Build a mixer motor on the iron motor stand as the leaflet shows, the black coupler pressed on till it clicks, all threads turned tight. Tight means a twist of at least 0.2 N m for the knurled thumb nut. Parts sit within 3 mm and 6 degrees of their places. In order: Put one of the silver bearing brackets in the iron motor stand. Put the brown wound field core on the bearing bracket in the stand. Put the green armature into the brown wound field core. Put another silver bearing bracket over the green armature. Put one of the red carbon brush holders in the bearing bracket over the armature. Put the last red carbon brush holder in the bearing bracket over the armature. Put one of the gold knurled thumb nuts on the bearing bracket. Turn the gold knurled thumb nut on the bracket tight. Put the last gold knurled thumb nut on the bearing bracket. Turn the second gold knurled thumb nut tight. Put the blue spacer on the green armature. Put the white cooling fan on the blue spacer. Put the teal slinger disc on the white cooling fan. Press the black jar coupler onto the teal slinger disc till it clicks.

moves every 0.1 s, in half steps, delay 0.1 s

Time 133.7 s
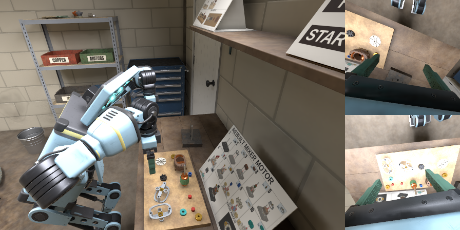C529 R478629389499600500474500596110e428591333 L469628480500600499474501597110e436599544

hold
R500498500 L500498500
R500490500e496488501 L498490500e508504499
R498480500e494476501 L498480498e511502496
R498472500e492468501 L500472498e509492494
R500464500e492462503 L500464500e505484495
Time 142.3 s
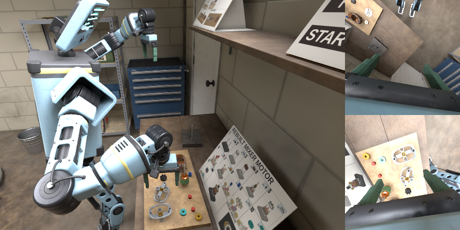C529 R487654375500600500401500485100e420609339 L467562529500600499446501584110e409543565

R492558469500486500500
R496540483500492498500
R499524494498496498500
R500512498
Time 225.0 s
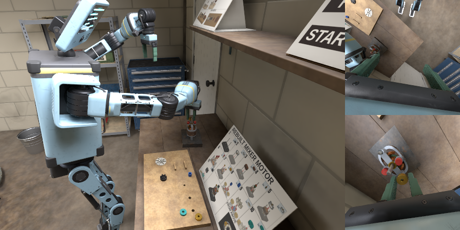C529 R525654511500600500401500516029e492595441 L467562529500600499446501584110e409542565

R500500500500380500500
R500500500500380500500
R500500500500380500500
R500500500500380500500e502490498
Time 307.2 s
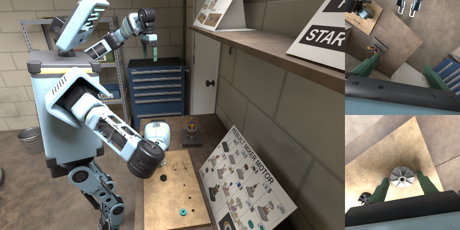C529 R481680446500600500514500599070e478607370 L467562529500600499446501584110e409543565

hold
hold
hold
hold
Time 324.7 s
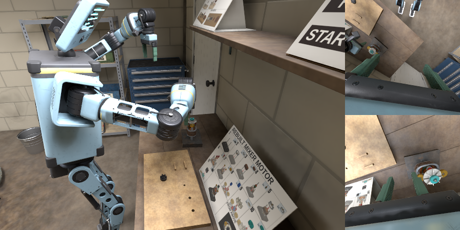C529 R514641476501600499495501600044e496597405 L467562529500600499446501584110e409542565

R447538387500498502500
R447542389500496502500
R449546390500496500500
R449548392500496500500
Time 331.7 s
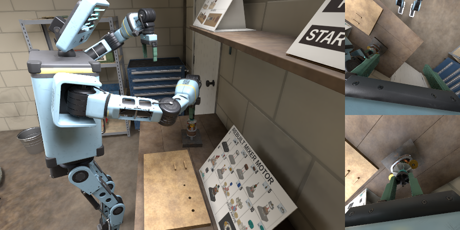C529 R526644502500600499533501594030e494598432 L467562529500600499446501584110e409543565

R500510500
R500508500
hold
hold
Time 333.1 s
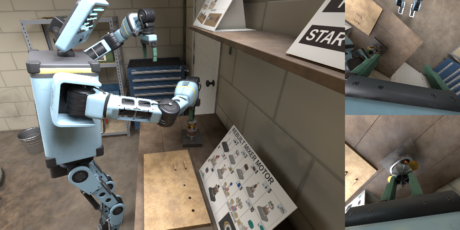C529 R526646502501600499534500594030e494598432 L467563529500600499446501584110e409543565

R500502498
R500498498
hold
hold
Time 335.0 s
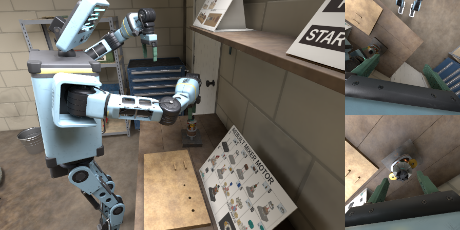C529 R526639501501600499534500594070e495595431 L467562529500600499446501584110e409542565

R483448453e511482449
R472460427e514474417
R463476406e511468393
R460486399e502476387
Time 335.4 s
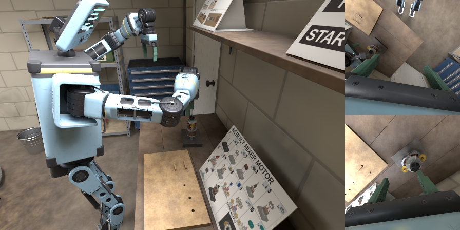C529 R521630490501600500534500594070e497592421 L467562529500600499446501584110e409542565

R463494408
R469496423
R477498446
R485500465
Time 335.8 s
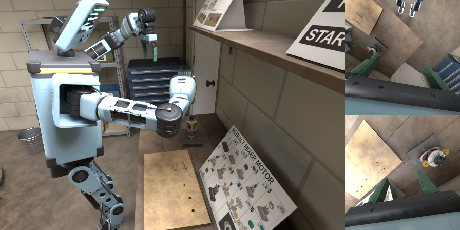C529 R514628471501600500534500594070e496589399 L467562529500600499446501584110e409542565

R491502480
R495500489
hold
R500500498
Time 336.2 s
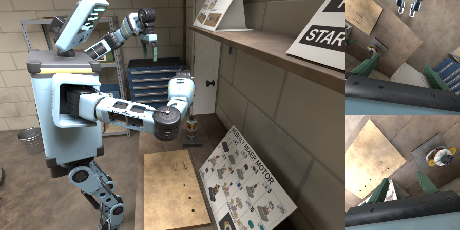C529 R512628467501600499534500594070e495589394 L467562529500600499446501584110e409542565

hold
hold
hold
hold
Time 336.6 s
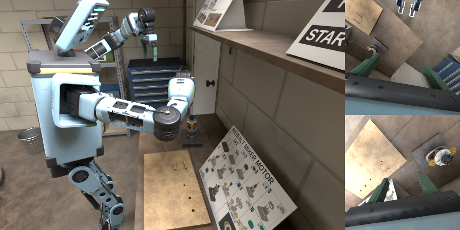C529 R512628467500600499534500594070e495589394 L467562529500600499446501584110e409542565

hold
hold
hold
hold
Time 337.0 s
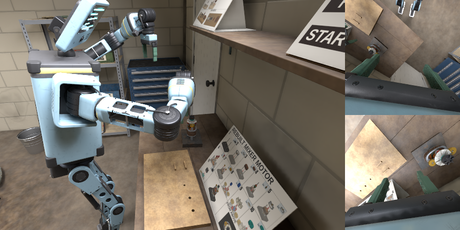C529 R512628467500600499534500594070e495589394 L467562529500600499446501584110e409542565

done
